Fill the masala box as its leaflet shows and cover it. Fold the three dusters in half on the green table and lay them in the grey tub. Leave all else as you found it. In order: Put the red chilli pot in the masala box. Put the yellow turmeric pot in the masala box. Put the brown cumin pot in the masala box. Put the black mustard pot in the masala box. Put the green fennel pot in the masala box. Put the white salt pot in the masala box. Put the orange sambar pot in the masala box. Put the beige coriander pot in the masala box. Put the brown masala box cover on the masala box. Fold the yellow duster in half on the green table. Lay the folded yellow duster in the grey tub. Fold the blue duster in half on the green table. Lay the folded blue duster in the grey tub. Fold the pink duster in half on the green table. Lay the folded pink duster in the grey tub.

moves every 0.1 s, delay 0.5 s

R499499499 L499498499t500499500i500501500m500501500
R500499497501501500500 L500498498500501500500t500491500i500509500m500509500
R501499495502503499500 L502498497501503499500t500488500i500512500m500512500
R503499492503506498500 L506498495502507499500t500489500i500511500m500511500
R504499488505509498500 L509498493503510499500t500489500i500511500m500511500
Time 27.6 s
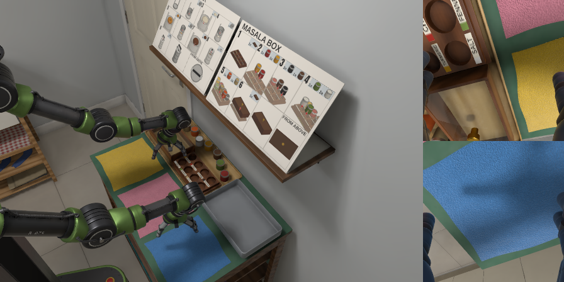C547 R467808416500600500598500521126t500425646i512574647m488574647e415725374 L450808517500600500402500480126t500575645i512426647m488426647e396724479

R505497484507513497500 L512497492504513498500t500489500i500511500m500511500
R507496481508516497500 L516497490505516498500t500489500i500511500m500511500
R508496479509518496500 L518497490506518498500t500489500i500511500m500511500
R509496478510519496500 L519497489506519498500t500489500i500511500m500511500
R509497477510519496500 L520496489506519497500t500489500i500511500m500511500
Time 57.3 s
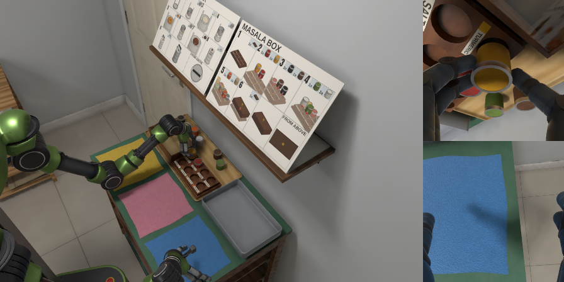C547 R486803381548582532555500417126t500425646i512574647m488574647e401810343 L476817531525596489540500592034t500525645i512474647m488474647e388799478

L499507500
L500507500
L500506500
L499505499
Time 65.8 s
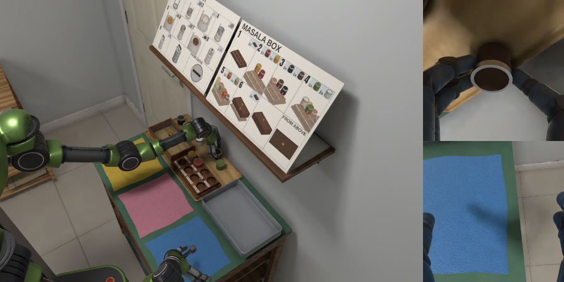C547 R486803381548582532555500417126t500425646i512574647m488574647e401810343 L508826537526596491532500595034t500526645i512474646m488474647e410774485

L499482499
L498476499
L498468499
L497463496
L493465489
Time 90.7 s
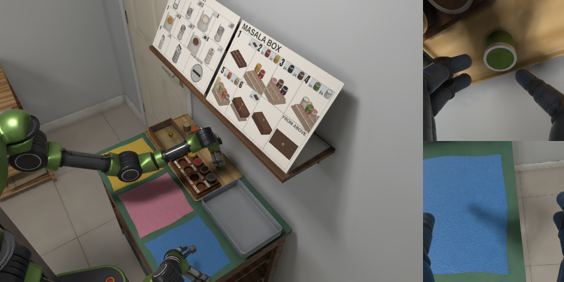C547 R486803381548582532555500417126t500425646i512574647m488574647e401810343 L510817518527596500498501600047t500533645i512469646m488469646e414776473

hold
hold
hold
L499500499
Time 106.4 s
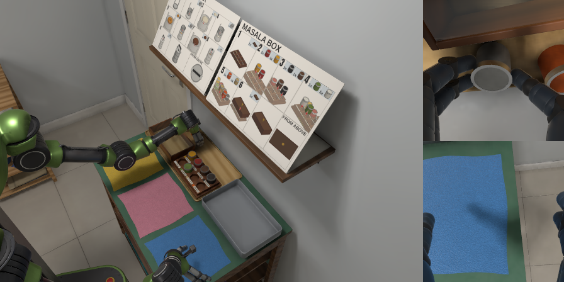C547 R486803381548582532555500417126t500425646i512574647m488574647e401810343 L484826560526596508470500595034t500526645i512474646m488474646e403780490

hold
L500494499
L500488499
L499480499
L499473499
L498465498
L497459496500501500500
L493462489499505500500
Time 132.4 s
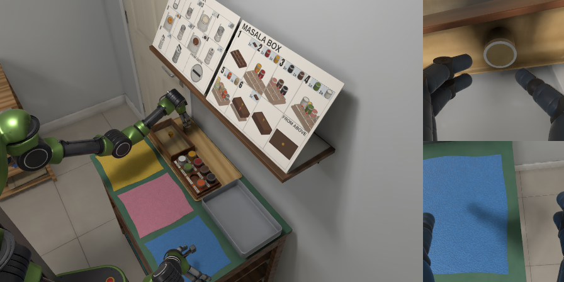C547 R486803381548582532555500417126t500425646i512574647m488574647e401810343 L466816586526596508470500596046t500532646i512469646m488469646e396775504

hold
hold
L499498498
hold
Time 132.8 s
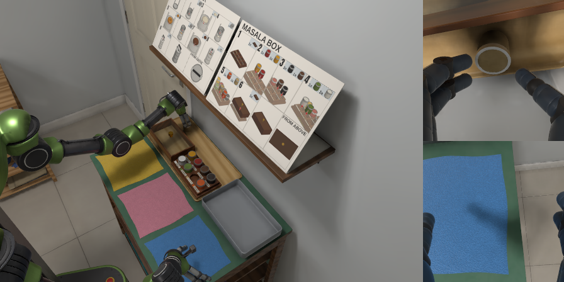C547 R486803381548582532555500417126t500425646i512574647m488574647e401810343 L466819587526596508470500595046t500532646i512469646m488469646e396774504

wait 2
L499499499
L499502499
L499504499
L499506498
L499506498
L499506498
L499506499500500499500
L499507499
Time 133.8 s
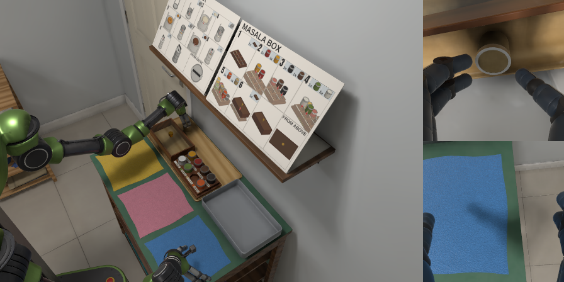C547 R486803381548582532555500417126t500425646i512574647m488574647e401810343 L466819587526596508470500595046t500532646i512469646m488469646e396775504

L499507499
L499507499
L499506499
L499505499
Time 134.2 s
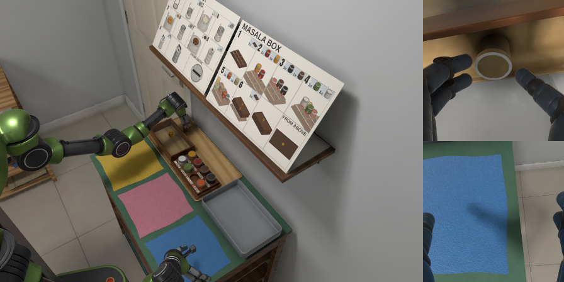C547 R486803381548582532555500417126t500425646i512574647m488574647e401810343 L466821587526596508470500595046t500532646i512469646m488469646e395775504

hold
hold
hold
hold
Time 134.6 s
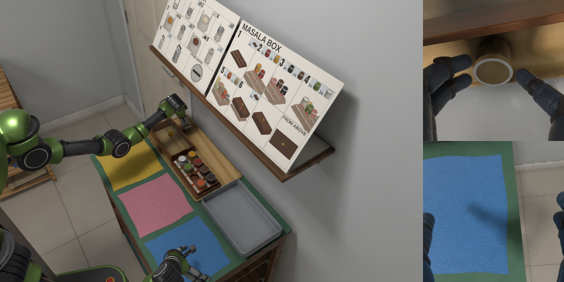C547 R486803381548582532555500417126t500425646i512574647m488574647e401810343 L466824587527596508470500595046t500532646i512469646m488469646e395776504

Lt500494500i500505500m500505500
Lt500495500i500503500m500503500
Lt500495499i500503500m500503500
Lt500496500i500503500m500503500
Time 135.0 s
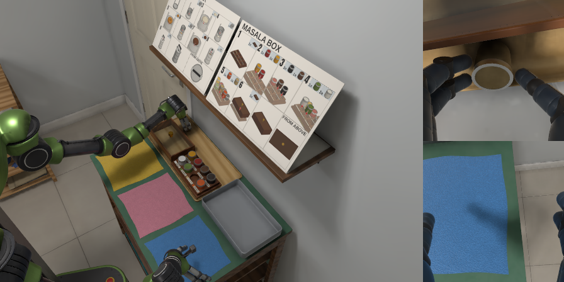C547 R486803381548582532555500417126t500425646i512574647m488574647e401810343 L466826587527596508470500596046t500532646i512469646m488469646e395776504

L499498498t500499500i500505500m500504500
Li500500501m500505500
Lt500495498i500503499m500502499
Lt500489497i500506498m500505499
Lt500487496i500508497m500506498
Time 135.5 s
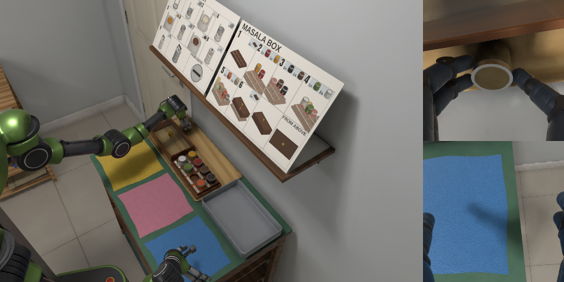C547 R486803381548582532555500417126t500425646i512574647m488574647e401810343 L466826587527596508470500595039t500528646i512472647m488472646e395776504

Lt500491497i500507498
Lt500491498i500508498m500507498
Lm500508498
hold
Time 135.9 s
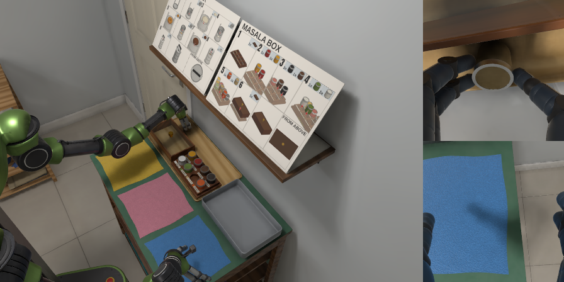C547 R486803381548582532555500417126t500425646i512574647m488574647e401810343 L466825587527596508470500595037t500528646i512473647m488474647e395776504

hold
Lt500490497i500509498
hold
Lm500508498
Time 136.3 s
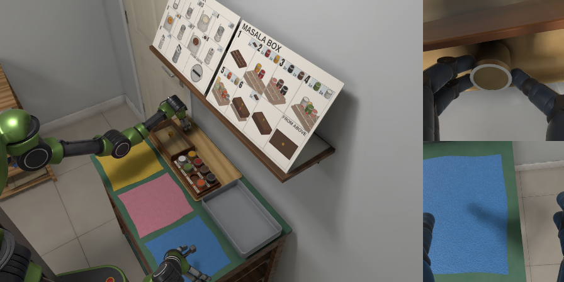C547 R486803381548582532555500417126t500425646i512574647m488574647e401810343 L466826587527596508470500596035t500525645i512473646m488474646e395776504

hold
Lt500490497m500509498
Lt500489497i500510498
hold
L499497499
L499493499m500510498
L499487499i500511497
L499479499t500488496
L499472499
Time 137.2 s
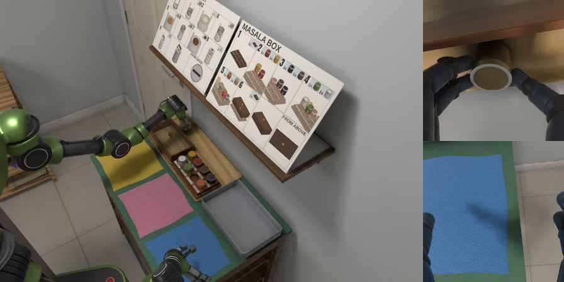C547 R486803381548582532555500417126t500425646i512574647m488574647e401810343 L466825587527596508470500595035t500525645i512473646m488474646e395776504

L499464498
L500459494
L501462483500503500500
L503470472500506500500
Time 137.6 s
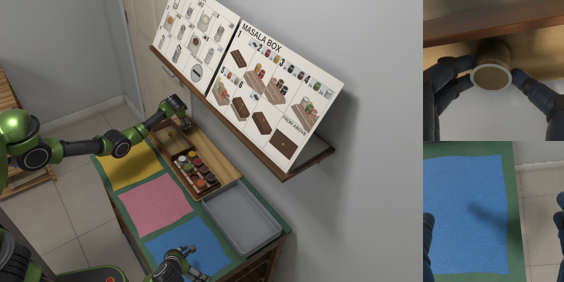C547 R486803381548582532555500417126t500425646i512574647m488574647e401810343 L466824587527596508470500595034t500525645i512473647m488474646e395776504

L505481462500509500500
L506490456500510500500
L506495453500510500500
L506498452499510500500
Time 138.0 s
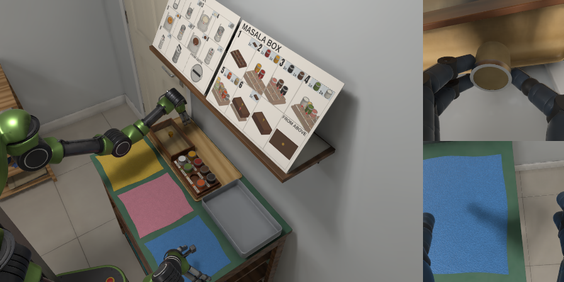C547 R486803381548582532555500417126t500425646i512574647m488574647e401810343 L466813586527596508470500595034t500525645i512473646m488474647e396775504

L506499452499510500500
L506499452499511500500
L506499452500511500500
L506499452500511500500
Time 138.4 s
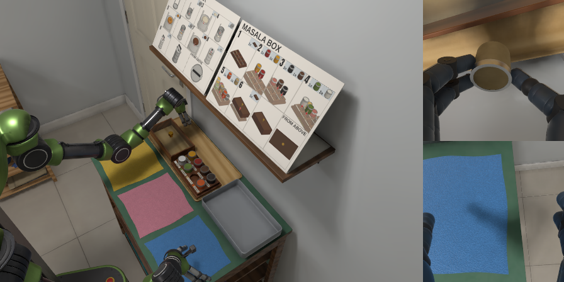C547 R486803381548582532555500417126t500425646i512574647m488574647e401810343 L468807575528596506479500598034t500525645i512473646m488474647e395780500

L506499452500510500500
L507499452500510500500
L506499452500510500500
L507499452500511500500
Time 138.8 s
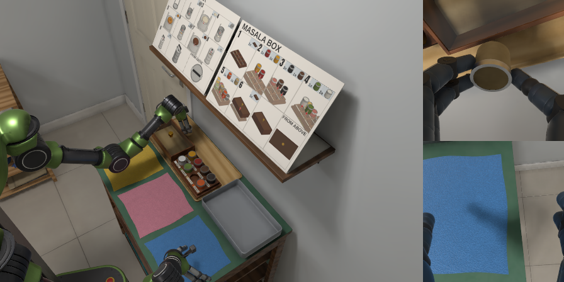C547 R486803381548582532555500417126t500425646i512574647m488574647e401810343 L470807561528596503490500599034t500525645i512473646m488474647e394787492

L506498453499511500500
L506499453499511500500
L506498452499511500500
L506499452500511500500
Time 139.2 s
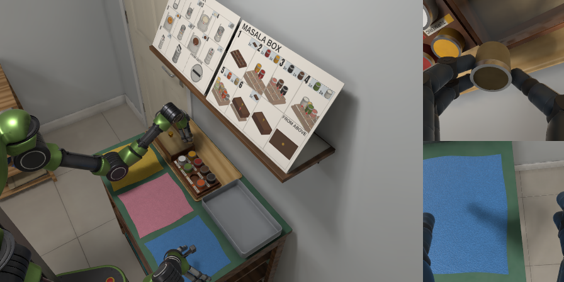C547 R486803381548582532555500417126t500425646i512574647m488574647e401810343 L472807546528596500501500600034t500525645i512473646m488474647e393792485

L506499452500511500500
L507499453500510500500
L507499453500510500500t500489497m500511497
L507500453500510500500
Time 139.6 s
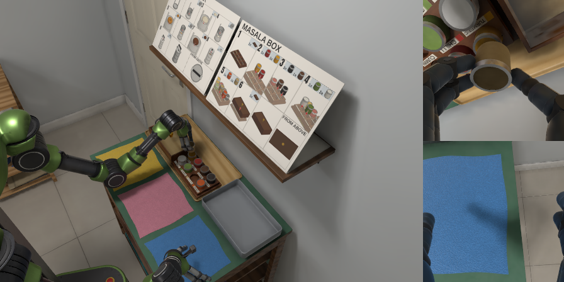C547 R486803381548582532555500417126t500425646i512574647m488574647e401810343 L475807531528596497512500599034t500525645i512473646m488474647e392796479

L506503454499511500500
L505508458499510500500
L503515469499507500500
L502521480500504500500
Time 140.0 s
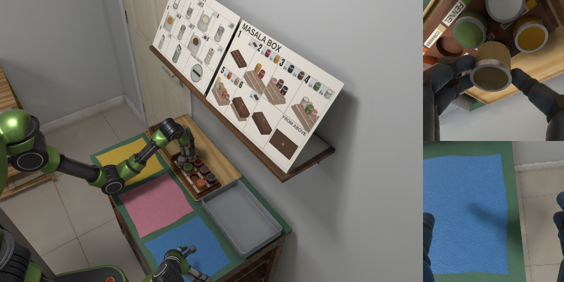C547 R486803381548582532555500417126t500425646i512574647m488574647e401810343 L477807516527596494524500597034t500525645i512473646m488474647e391799472

L500522490
L500519496500501500500
hold
hold
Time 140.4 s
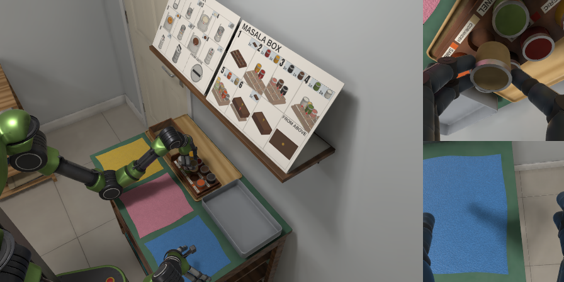C547 R486803381548582532555500417126t500425646i512574647m488574647e401810343 L480809502527596490534500594034t500525645i512473646m488474646e390801467

L499501500
hold
hold
hold
